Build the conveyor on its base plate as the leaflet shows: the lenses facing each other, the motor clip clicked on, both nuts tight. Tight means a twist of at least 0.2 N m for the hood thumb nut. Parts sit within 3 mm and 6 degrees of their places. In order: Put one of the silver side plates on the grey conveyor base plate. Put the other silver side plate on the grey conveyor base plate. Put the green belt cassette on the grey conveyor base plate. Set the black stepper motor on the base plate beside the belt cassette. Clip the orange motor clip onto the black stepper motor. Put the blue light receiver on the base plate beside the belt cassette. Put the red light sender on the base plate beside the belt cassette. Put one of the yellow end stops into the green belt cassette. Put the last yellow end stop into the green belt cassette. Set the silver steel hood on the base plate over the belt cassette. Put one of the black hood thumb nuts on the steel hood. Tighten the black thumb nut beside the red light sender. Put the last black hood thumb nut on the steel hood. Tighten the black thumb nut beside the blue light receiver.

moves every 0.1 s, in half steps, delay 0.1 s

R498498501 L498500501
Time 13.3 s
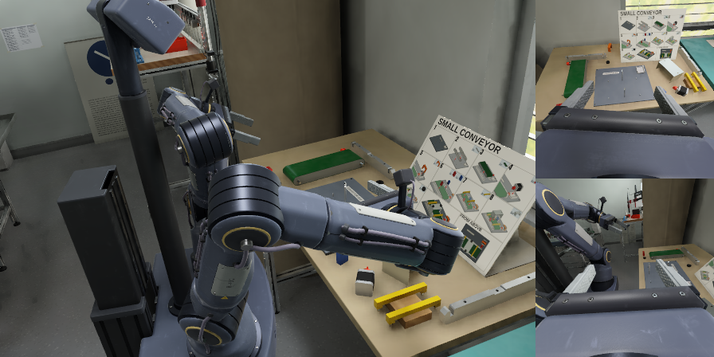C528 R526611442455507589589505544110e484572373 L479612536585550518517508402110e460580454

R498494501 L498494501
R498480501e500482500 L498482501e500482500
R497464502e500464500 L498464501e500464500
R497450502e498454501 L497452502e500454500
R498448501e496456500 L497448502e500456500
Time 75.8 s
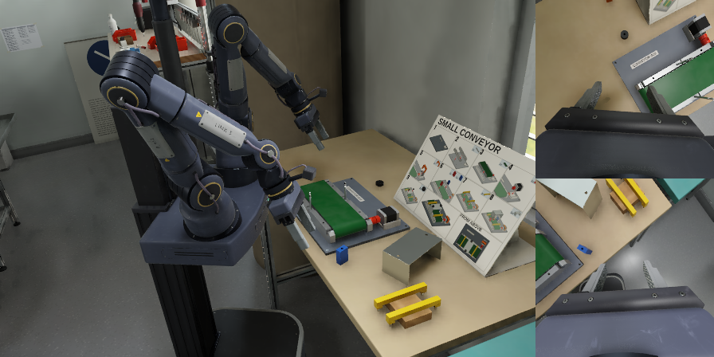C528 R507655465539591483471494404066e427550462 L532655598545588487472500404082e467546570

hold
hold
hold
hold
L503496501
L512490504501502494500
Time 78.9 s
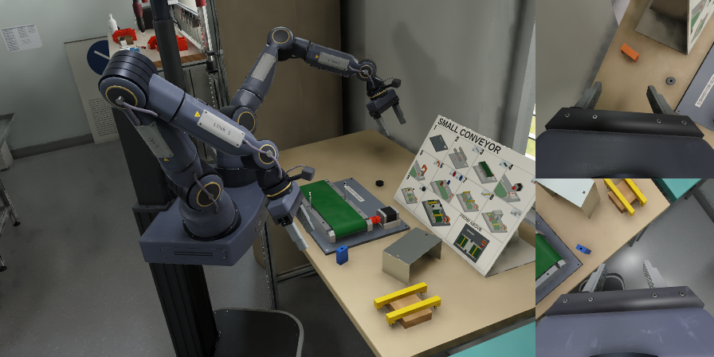C528 R506655465538591482471494405066e427550462 L597657613537590476423515438082e503578649

L487540445489528516500e542538492
L487530454491524513500e534530490
L489520467494518509500e524522492
L492512479496510505500
L496504490498504501500
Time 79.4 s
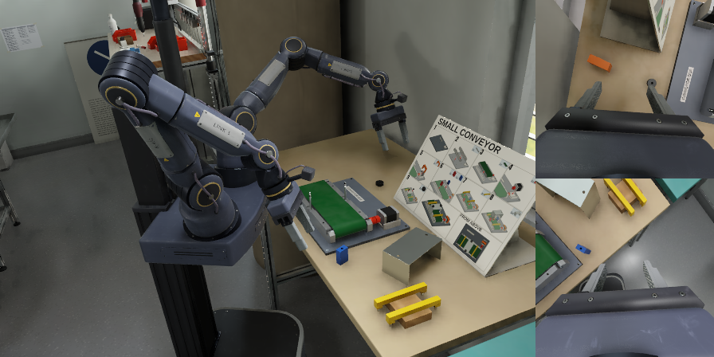C528 R506655465538591482471494405066e426550462 L594666601519591462410500456082e513587648

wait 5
L497498499
hold
hold
L514506496501506502500e518526498
L535516495501514502500e539554494
L554528492501524502500e557572478
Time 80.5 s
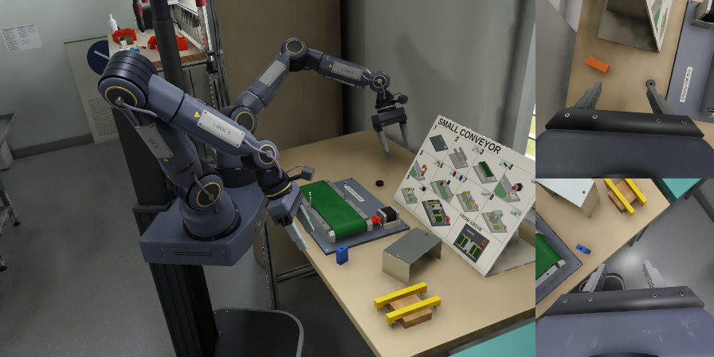C528 R506655465538591482471494405066e426550462 L595667600518591462409500458082e515590647

L567534494502530499500
L570536491502530499500
L564534493503526501500
L551528494503522501500
L531518497502514499500
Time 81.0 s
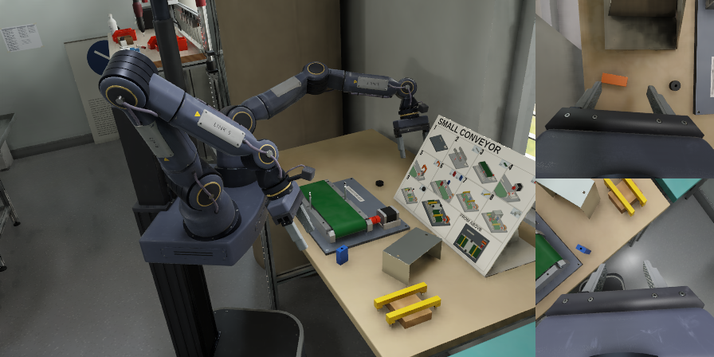C528 R506655465538591482471494405066e426550462 L612676599507591459402499482082e532610635

L514508500501508497500
hold
hold
hold
hold
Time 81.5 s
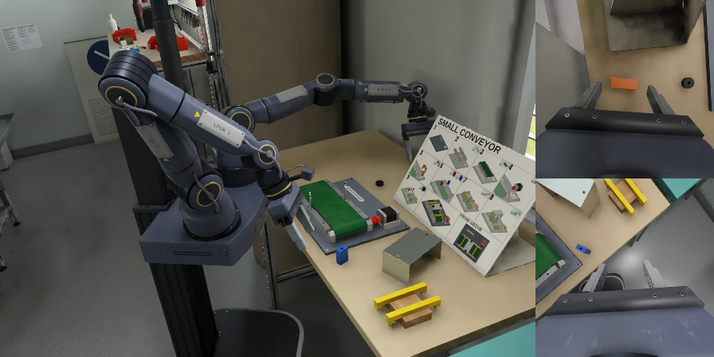C528 R506655465538591482471494405066e426550462 L617678598504591459401500489082e537616628

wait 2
L499512494
L499528491
L499540487
L500538488
L498534489
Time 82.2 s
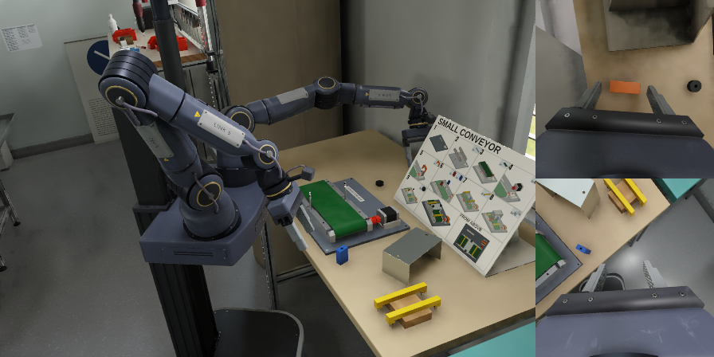C528 R506655465538591482471494405066e426550462 L617685596504591459401500489082e537619627

L499526491
L497514495
hold
L498498501
L498498501500498500460
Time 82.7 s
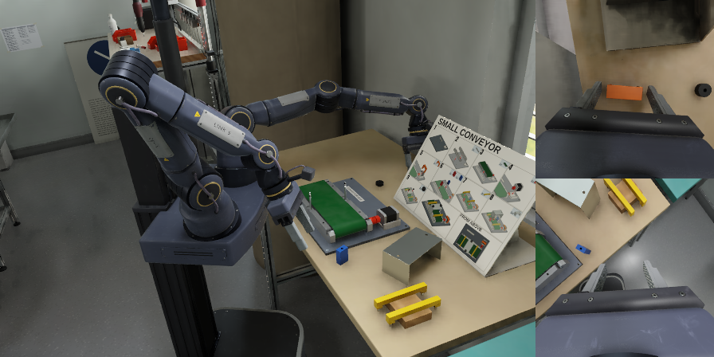C528 R506655465538591482471494404066e426550462 L617690595504591459401500489082e538622626

L497498499500498500460
L497498499500500500460
hold
hold
L498498501502500499460
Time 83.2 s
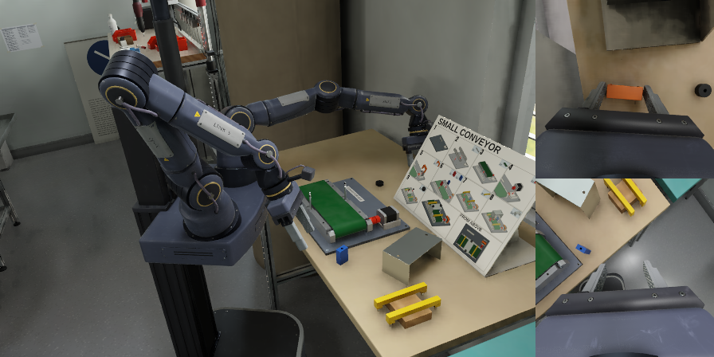C528 R506655465538591482471494405066e426550462 L617690595504591459401500488061e538622626

L498498501502500499490
L497498499500500500490
L497498499500500500490
hold
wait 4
L493476497500498500500
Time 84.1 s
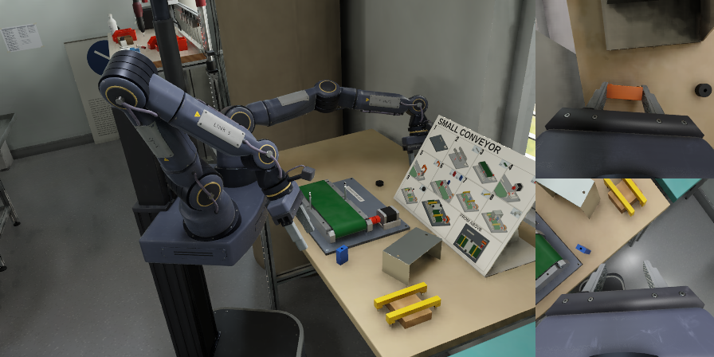C528 R506655465538591482471494405066e426550462 L617690595505592460401500488057e538622626

L489454493500492500500
L473450486499482498500
L455460477497470499500
L444470471498464501500
L440472469498462501500e457422534
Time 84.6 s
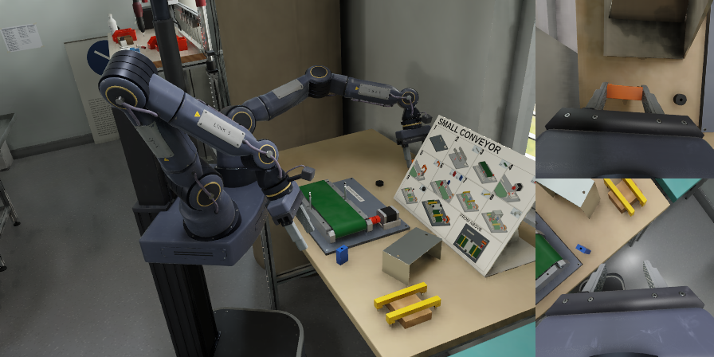C528 R506655465538591482471494404066e426550462 L611681591512591461404500472057e532611635

L439474470500462500500
L439474470500462500500
L440474469498462501500
L440476469498462501500
L444478467498462501500
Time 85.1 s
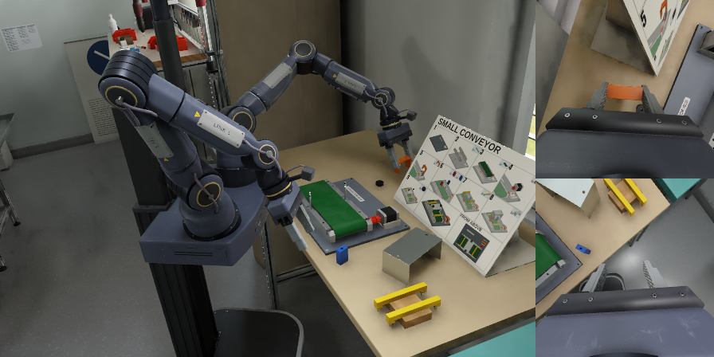C528 R506655465538591482471494405066e427550462 L595674583525591467420500440057e521590640

L450480461500460500500
L457484454501460502500
L463488448501460502500
L471492443500460500500
L476494439500462500500
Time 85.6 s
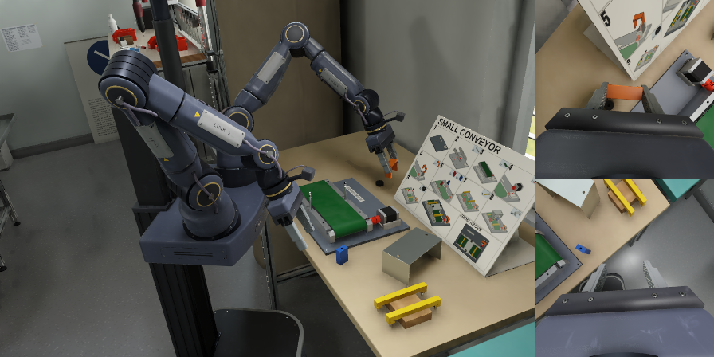C528 R506655465538591482471494405066e427550462 L583670570535591479450500414057e515569623

L479496436500462500500
L479498433500460500500
L480498435500460500500
L480498435500460500500e498488407
L480498437500460500500
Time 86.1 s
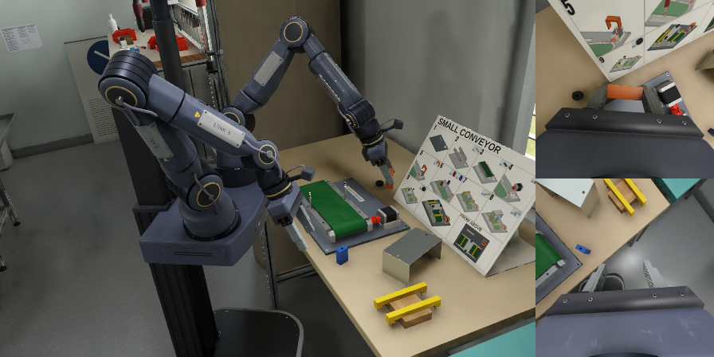C528 R506655465538591482471494405066e427550462 L579670554540591491479500402057e516564604

L477498434500460500500
L479498436500460500500
L479500433500460500500
L480500437500462500500
L479500440500464500500
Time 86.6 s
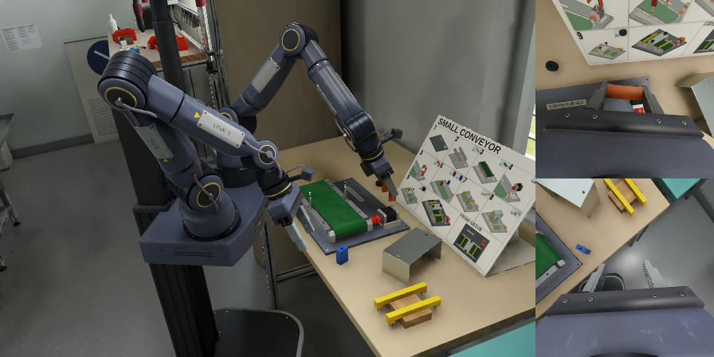C528 R506655465538591482471494405066e426550462 L574670536540591506516500401057e515564582

L483506458500474500500
L490514476500486500500
L494512490498494501500
hold
hold
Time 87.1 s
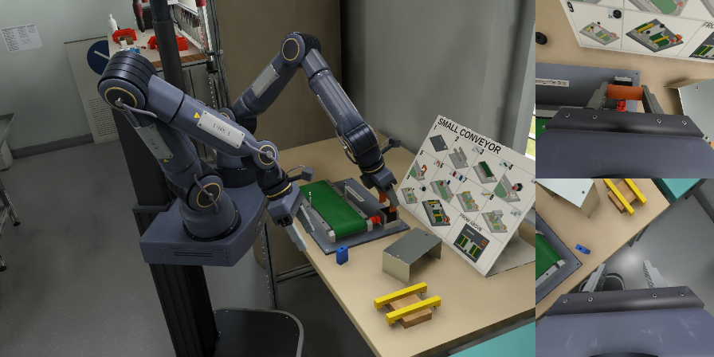C528 R506655464538591482471494404066e426550462 L571672528538591513532500405057e515568570

L499498503
hold
hold
L499498503500498500500
hold
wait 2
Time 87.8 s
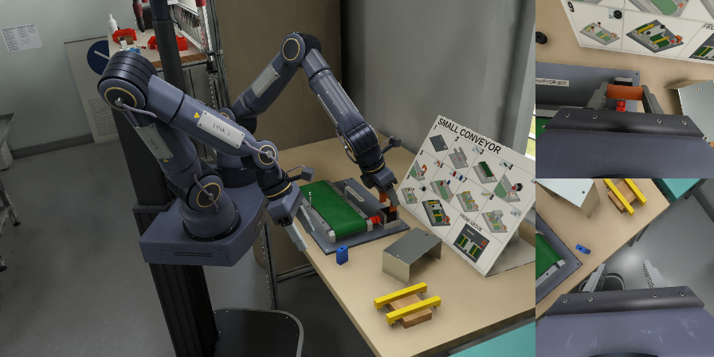C528 R506655465538591482471494404066e426550462 L571672528538592513533500406057e516568570

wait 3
L499500506501502497500
L498500508
L499502506
L499508503
L499518503
L498522501
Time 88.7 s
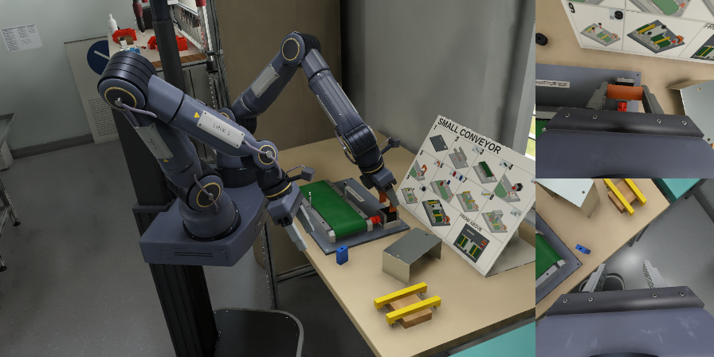C528 R506655465538591482471494404066e426550462 L571673529539591513532500405057e515568570

L498524501
L497526502
L497526502
L499522503
L499520503
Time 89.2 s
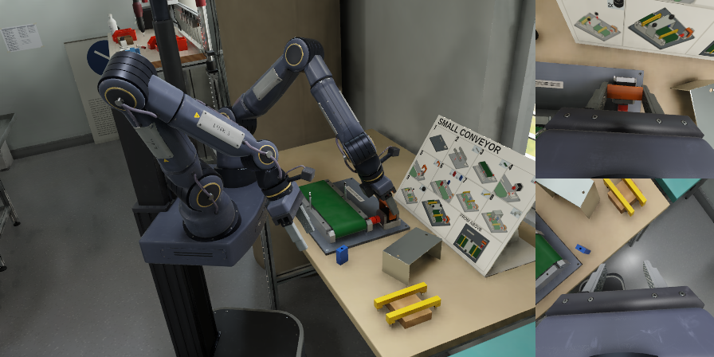C528 R506655465538591482471494404066e426550462 L571681529539591513532500405057e518572567

L499518503
L498514501
L498516504
hold
hold
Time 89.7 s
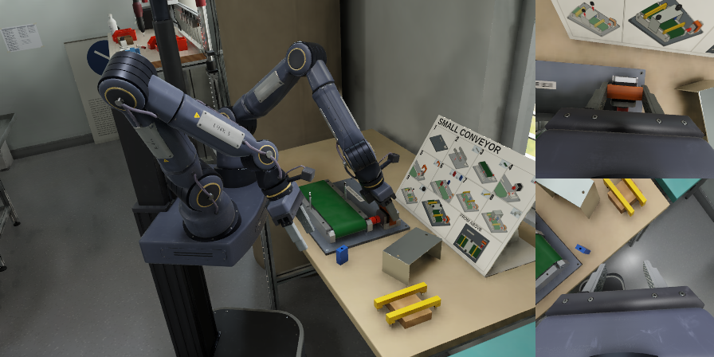C528 R506655464538591482471494404066e426550462 L571685528539591512532499405057e519574565

hold
L499506503
L500510504
L500514504
L500518504
L500520504
L501520506
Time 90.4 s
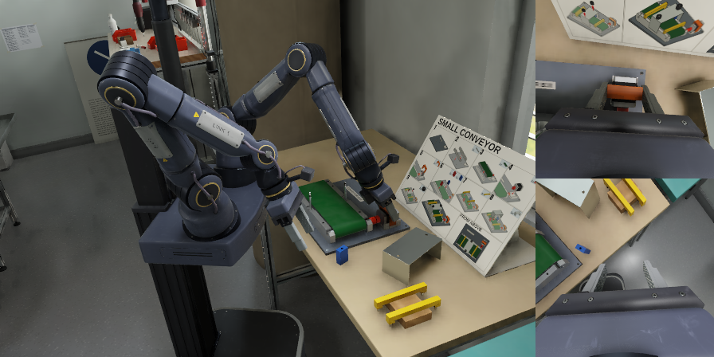C528 R506655465538591482471494404066e427550462 L571685528540591513532499405057e519574565

hold
hold
L500508504
L498500504
L498494504
L498492504
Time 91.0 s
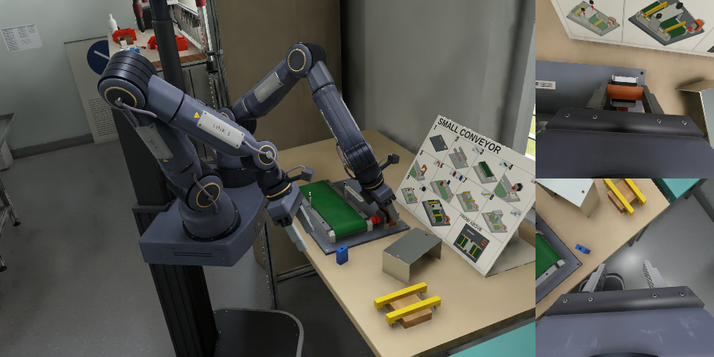C528 R506655464538591482471494404066e427550462 L571685528539591513532499405057e519574565

hold
hold
L498492504500500500525
hold
hold
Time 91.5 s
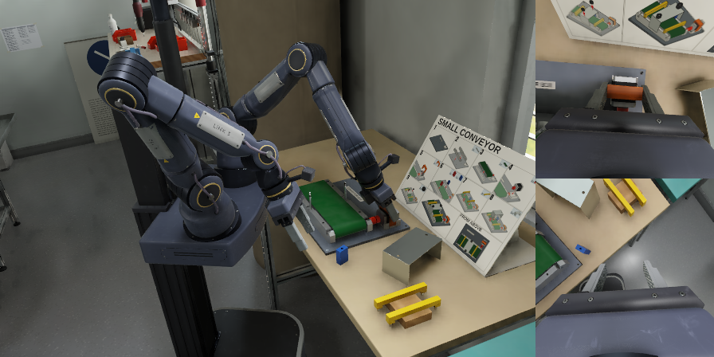C528 R506655464538591483471494404066e426550462 L571685528540591513532499405057e518574565

hold
hold
hold
hold
hold
R508508514500508500488 L493476500
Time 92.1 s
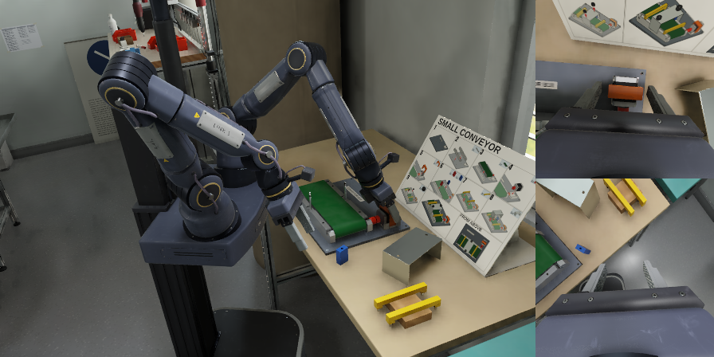C528 R506655465538591482471494404066e426550462 L571684529539591513532500405082e518573566

R520518528501516497500 L486454504
R530530545501524497500 L477446524
R536536553502530496500 L469452548
R540540560502534496500 L459458573502498499500
R540542560501536494500 L453468591
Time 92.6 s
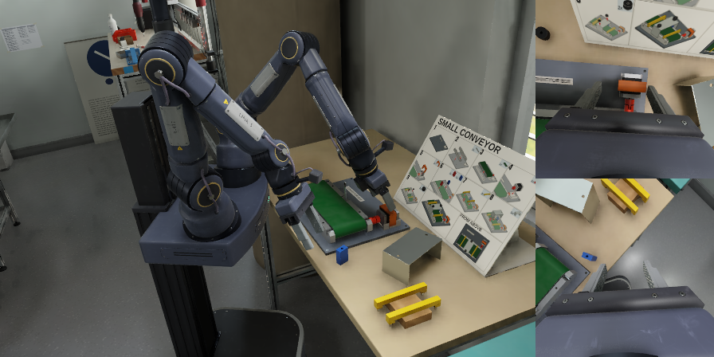C528 R513661472536590477455495411066e447544478 L567674533540591513532499405082e513565572

R543544561501536494500 L448470598501500497500
R542542559501536494500 L448472601501500497500e447452562
R538540557501534494500 L448472598
R534536550501530494500 L448472594502500499500
R527530540502524496500 L449470596503500498500
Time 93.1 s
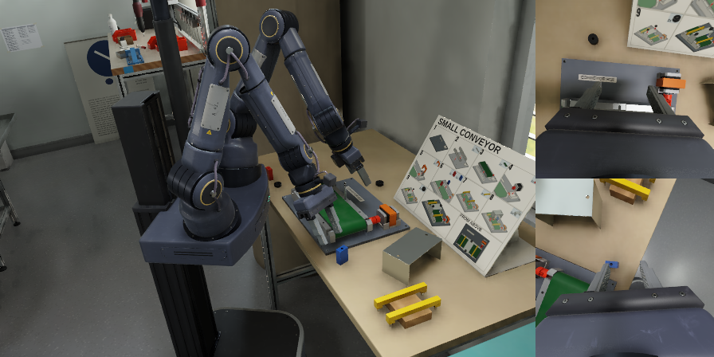C528 R524672488531589466429498430054e473549509 L554666558541590513532499405082e500552589

R517520527502516499500 L448470598
R506508513502508499500 L449472596502498499500
L447472597502498499500
L450472593503500498500
L454474585
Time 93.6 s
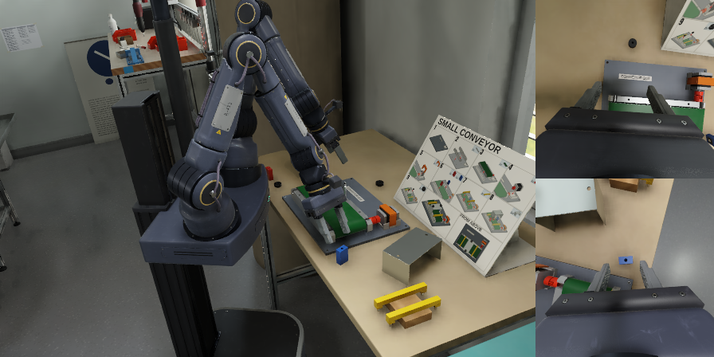C528 R528677494528589463420500440054e479554516 L540659584543589514532500405082e481546611

L463478568502500499500
R500500500 L473484548
L488492522
hold
hold
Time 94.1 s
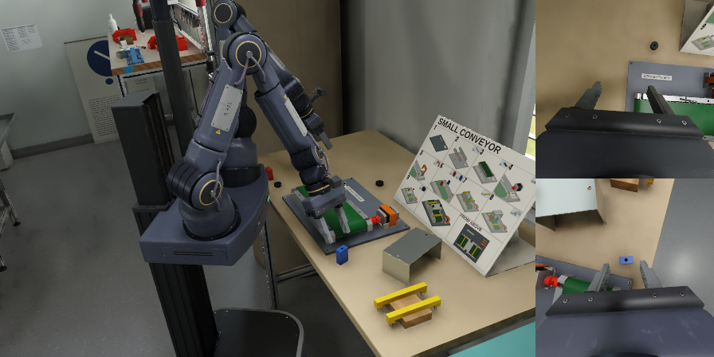C528 R529677494528589463420500440054e480554516 L532654600544589515532500405082e463547624

hold
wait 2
R496498498 L496498498
R497498495
L496498498
hold
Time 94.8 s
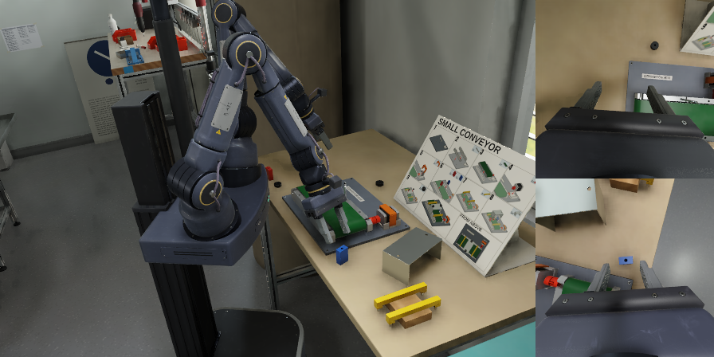C528 R529677494528589463420500440054e480554516 L532654599544589515532501405082e463547624

hold
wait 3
R499514494
R503530489
R507538484
R508540486
